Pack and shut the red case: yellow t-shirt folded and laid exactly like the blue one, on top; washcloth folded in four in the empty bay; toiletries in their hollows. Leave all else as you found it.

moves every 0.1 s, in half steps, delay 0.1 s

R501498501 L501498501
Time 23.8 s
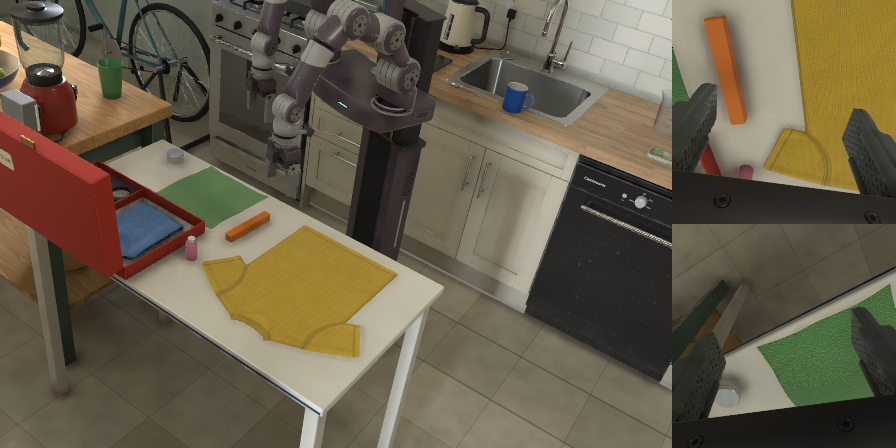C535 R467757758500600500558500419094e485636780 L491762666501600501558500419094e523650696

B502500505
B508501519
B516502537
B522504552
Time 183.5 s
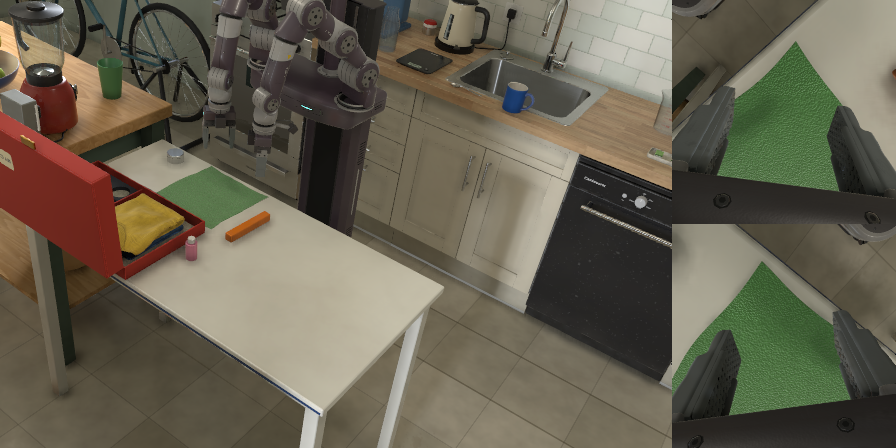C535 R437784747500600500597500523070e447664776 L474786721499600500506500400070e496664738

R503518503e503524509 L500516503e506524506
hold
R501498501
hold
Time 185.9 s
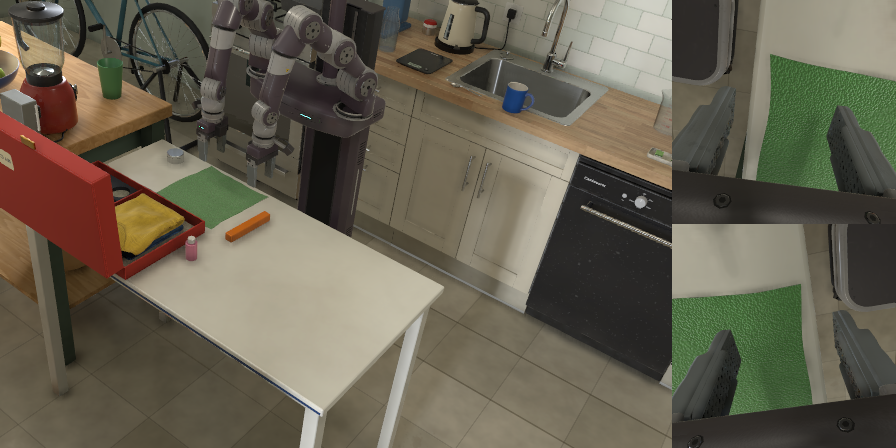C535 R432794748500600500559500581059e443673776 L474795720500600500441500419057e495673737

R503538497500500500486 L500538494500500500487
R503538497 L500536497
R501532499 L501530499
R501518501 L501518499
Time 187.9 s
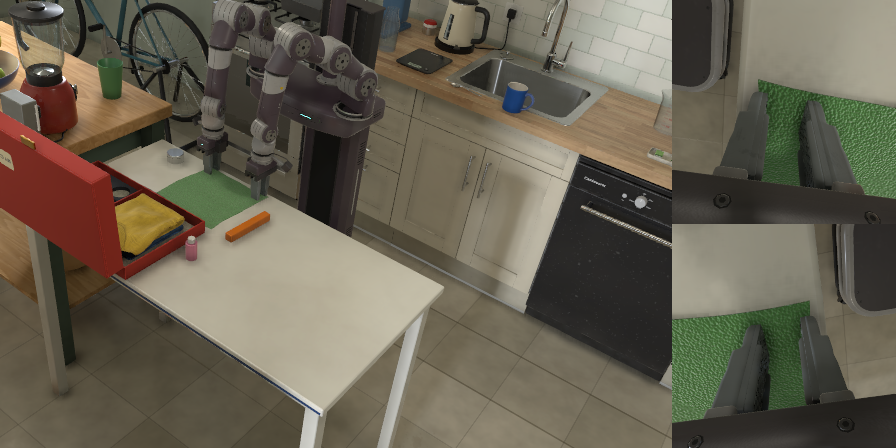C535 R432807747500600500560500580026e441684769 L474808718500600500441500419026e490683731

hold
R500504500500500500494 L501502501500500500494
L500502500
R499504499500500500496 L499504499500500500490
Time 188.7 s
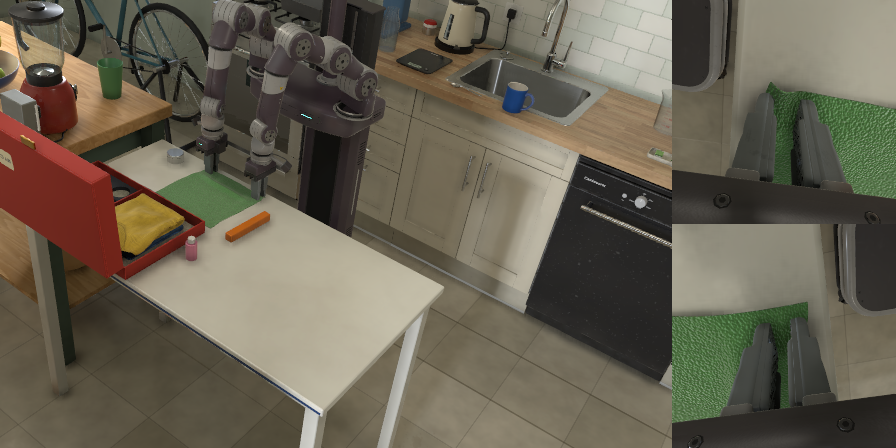C535 R432807747500600500559500580012e441684769 L474808718500600500441500419017e490683731

R499502499 L499504499
R499502499500500500497 L497504497
R497502497 L499502496
R497502497 L499502496500500500495
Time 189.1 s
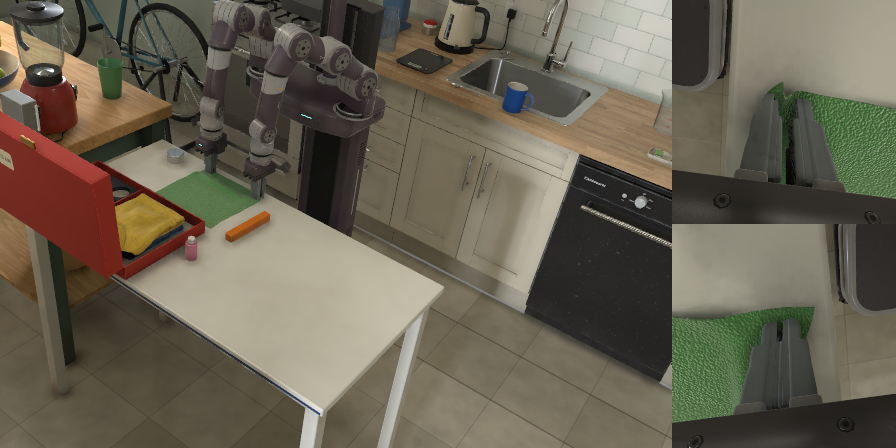C535 R431807746500600500559500580002e440684768 L473808717500600500441500419011e489683731

R497504497500500500495 L500504497500500500495
R497504497 L501504499500500500495
R499502499 L501504499500500500495
hold
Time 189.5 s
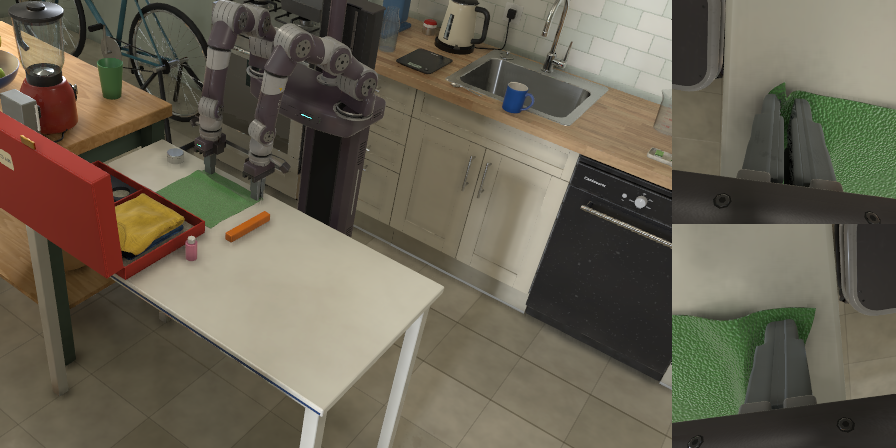C535 R431807745500600500559500580000e440685768 L473808716500600500441500419009e490684731

hold
hold
R500504503
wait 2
R500494500
R499488501500500500510
R500482503500500500509
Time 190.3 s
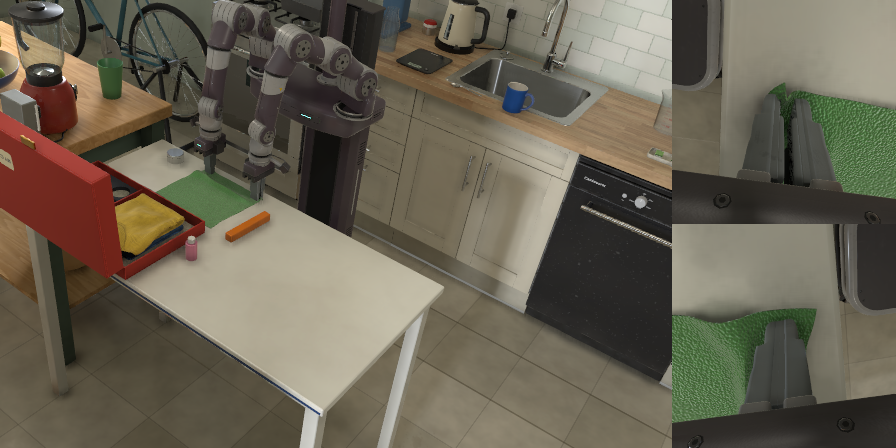C535 R431807745500600500559500580000e440684769 L472808716500600500441500419009e490684731

R501476501500500500534
R503476503
R503482503
R503490503
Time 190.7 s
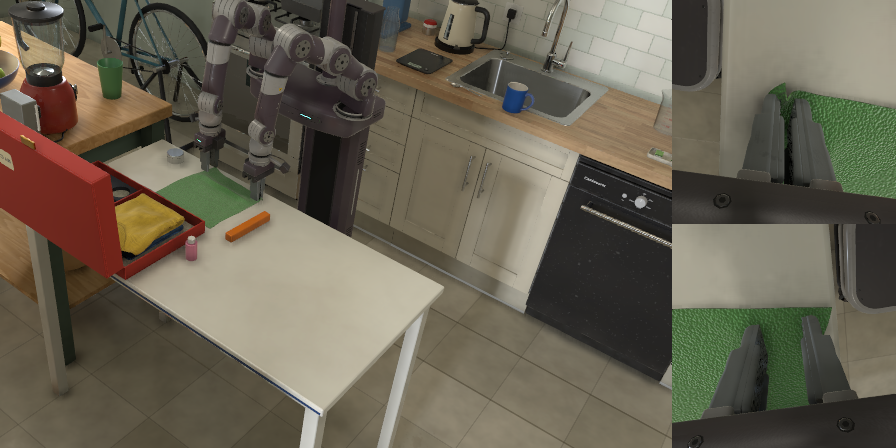C535 R430802745500600500559500580041e441681771 L472808716500600500441500419009e490684731

hold
R501498501
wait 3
R504506502
R508514500500500500497
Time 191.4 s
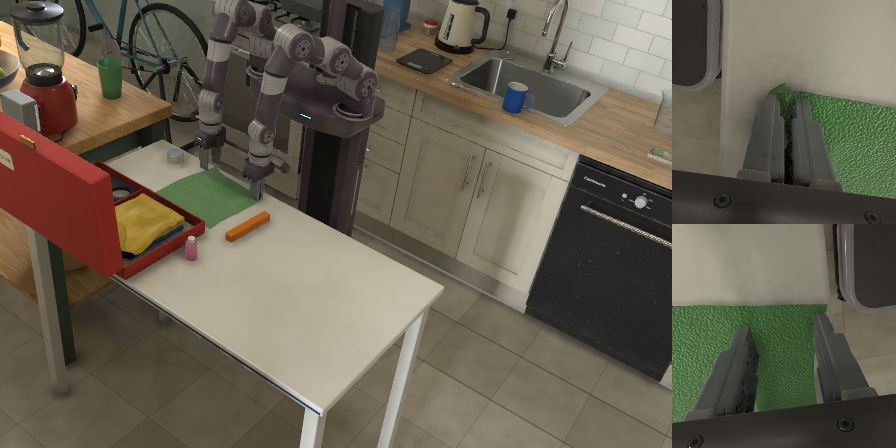C535 R431801746500600500559500580042e441680771 L472808716500600500441500419009e490684731

R510518502
R510518502500498500500
hold
hold
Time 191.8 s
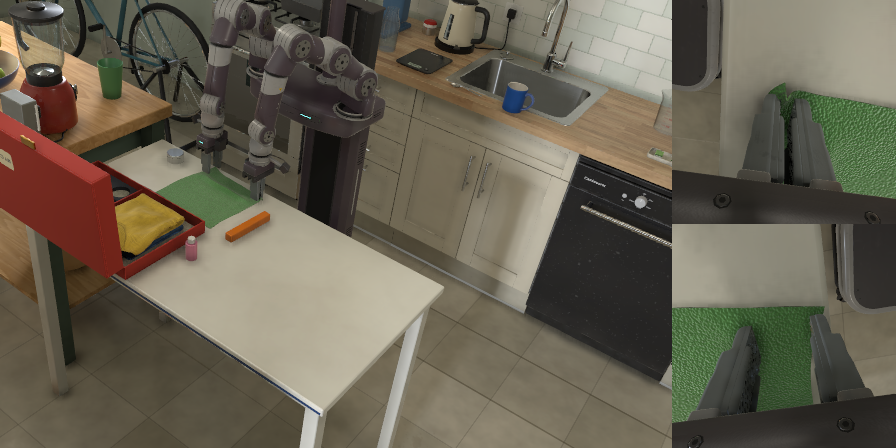C535 R432805746500600500559500581039e442682769 L472808716500600500441500419009e490684731

hold
hold
R501500501
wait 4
R501502501
R501504501
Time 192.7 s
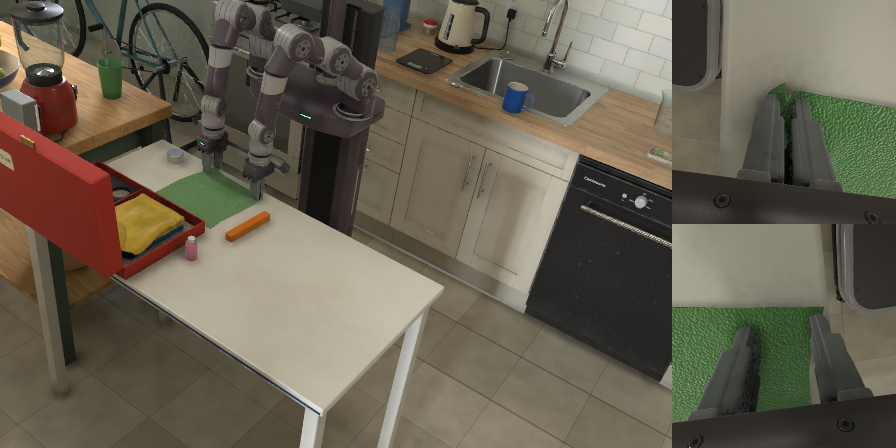C535 R433805746500600500559500581039e442683769 L472808716500600500441500419009e490684731

R501506501
R500506500
R500506500
R500504500
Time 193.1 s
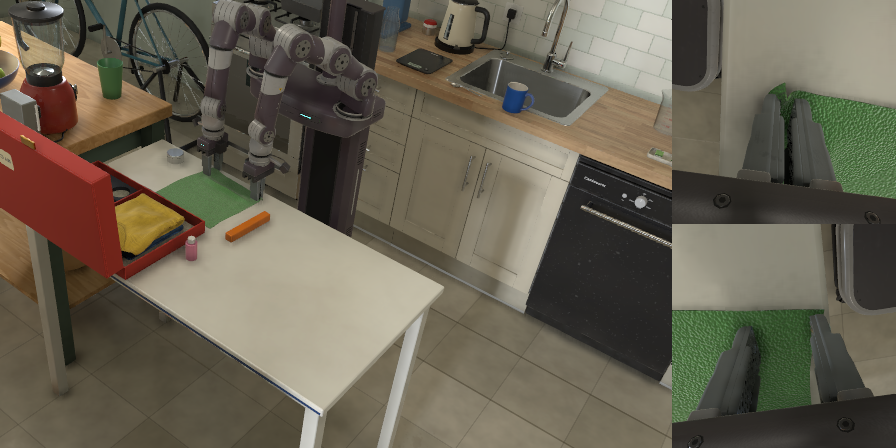C535 R433807746500600500559500581039e441684768 L472808716500600500441500419009e490684731

R501506501
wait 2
R501504501
hold
R500504500500500500493
